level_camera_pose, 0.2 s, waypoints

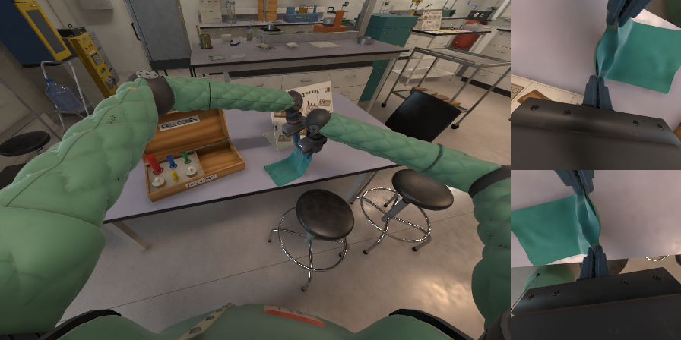R 242 516 584, 11 97 23, 88 -20 43, 2. L 203 516 676, 26 96 -4, -88 22 -43, 2. Base. Head 0 46. Camera 624, 0 72 69, 100 0 0
R560629396511597523588480543002 L551629419526596496412522457002 B500500500 E500500

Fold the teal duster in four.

R554628393519595526586472542000 L544627416534594499414531458000
